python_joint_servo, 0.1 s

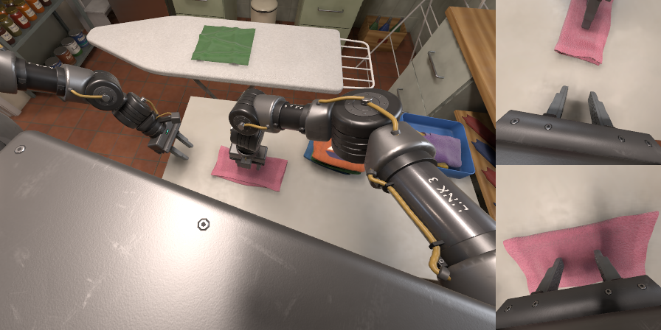R joints 72 -24 -112 63 -69 -12 -11, 415 138 806, 7 1 -100, 16 -99 0, 58. L joints 77 71 -121 113 -30 3 42, 370 348 844, 8 -50 -86, -99 -16 0, 39. Torso joints 804. Base. Camera 108 23 1478, 41 16 -90, 36 -93 0
right.servo_j([1.260, -0.412, -1.957, 1.098, -1.201, -0.205, -0.188])
right.gripper.move(0.058)
left.servo_j([1.350, 1.238, -2.108, 1.972, -0.520, 0.049, 0.739])
left.gripper.move(0.039)
torso.move(0.804)
base.move(0.000, 0.000, 0.000)

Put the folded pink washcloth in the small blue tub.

right.servo_j([1.252, -0.408, -1.949, 1.101, -1.210, -0.217, -0.146])
